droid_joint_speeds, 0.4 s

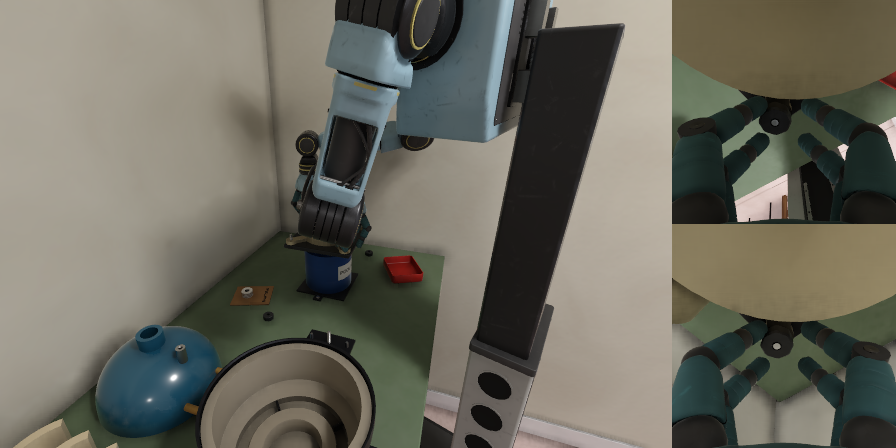R joints 38 11 -47 65 33 -86 -34, 514 -115 191, 1 0 -100, 36 93 0, 27, tips 19 -21 131, 19 22 131, -19 21 131, -19 -21 131. L joints 14 7 -60 98 15 -99 130, 303 -22 192, 0 0 -100, -36 -93 0, 27, tips 18 22 131, 19 -21 131, -19 -21 131, -19 21 131. Torso joints 930. Base. Camera -153 628 594, 55 -73 -40, -80 -60 -1

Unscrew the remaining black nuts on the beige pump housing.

[-0.14, 0.22, 0.06, 0.29, 0.04, -0.06, -0.02, 0.78, -0.002, 0.004, 0.000, 0.000, 0.000, 0.000, 0.000, 0.000, 0.000, 0.000, 0.000, 0.000, 0.01, 0.18, 0.08, 0.12, 0.09, 0.01, -0.07, 0.77, -0.001, 0.004, 0.004, 0.000, 0.006, -0.002, 0.000, 0.000, 0.000, 0.000, 0.000, 0.000, 0.000, 0.000, 0.000, 0.000]
